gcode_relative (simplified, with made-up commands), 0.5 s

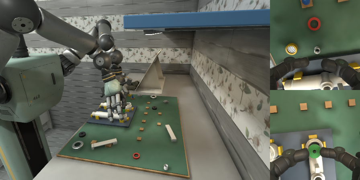R 508 14 70, 37 -11 -92, -4 -99 10, 16, tips 0 -18 129, 23 82 143, 0 15 131, -23 82 143. L 434 176 48, 0 0 -100, 97 -25 0, 18, tips 0 19 129, 23 -102 129, 0 -17 131, -23 -100 131. Base. Camera 684 -533 397, -20 91 -37, 98 20 -2

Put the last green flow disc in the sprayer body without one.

T1 G91 G1 X1.2 Y-0.8 Z-6.1 A0.0 B0.0 C0.0 S1.4
T2 G91 G1 X3.1 Y2.7 Z-24.3 A0.4 B0.3 C0.0 S18.0
